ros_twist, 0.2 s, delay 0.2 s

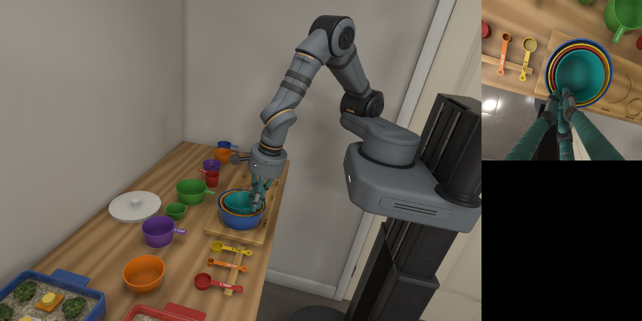R 401 105 105, 10 -7 -99, 88 -47 13, 7. Base. Camera 315 812 608, 18 -88 -45, -97 -24 9

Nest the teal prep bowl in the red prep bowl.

twist: {linear: {x: 0.000, y: 0.000, z: 0.000}, angular: {x: 0.00, y: 0.00, z: 0.00}}
gripper: {position: 0.000}
cmd_vel: {linear: {x: 0.000, y: 0.000}, angular: {z: 0.00}}
